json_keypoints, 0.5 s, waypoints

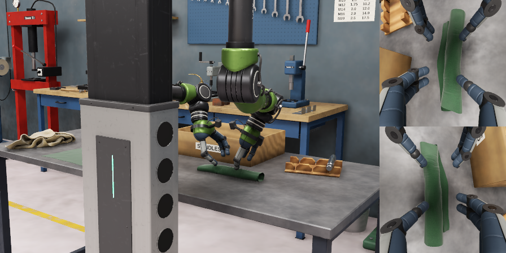R 386 -52 58, 30 42 -86, 94 0 33, 52, tips 0 -35 145, 12 34 147, -12 34 146. L 387 42 58, 30 -42 -86, -95 0 -33, 52, tips 0 35 145, 12 -34 147, -12 -34 146. Base. Camera -1011 -862 458, 79 59 -17, 60 -80 0
{"right": {"points": [350.4, -102.8, 160.9, 352.0, -52.3, 46.2, 420.1, -52.3, 69.9], "thumb": [0.0, -35.3, 145.3], "index": [11.5, 34.0, 146.8], "middle": [-11.5, 33.9, 146.5]}, "left": {"points": [351.0, 92.9, 160.6, 352.7, 42.0, 46.1, 420.4, 42.0, 69.6], "thumb": [0.0, 34.9, 145.2], "index": [11.5, -33.9, 146.6], "middle": [-11.5, -33.8, 146.5]}, "base": [0.0, 0.0, 0.000]}

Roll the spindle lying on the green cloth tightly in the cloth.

{"right": {"points": [348.9, -103.3, 153.6, 343.8, -52.6, 39.1, 413.3, -52.5, 58.8], "thumb": [0.0, -35.7, 145.4], "index": [11.5, 34.4, 146.7], "middle": [-11.5, 34.4, 146.4]}, "left": {"points": [348.7, 92.2, 154.1, 343.5, 41.6, 39.7, 412.7, 41.6, 59.1], "thumb": [0.0, 34.5, 145.2], "index": [11.5, -34.0, 146.5], "middle": [-11.5, -34.0, 146.4]}, "base": [0.1, 0.0, 0.000]}
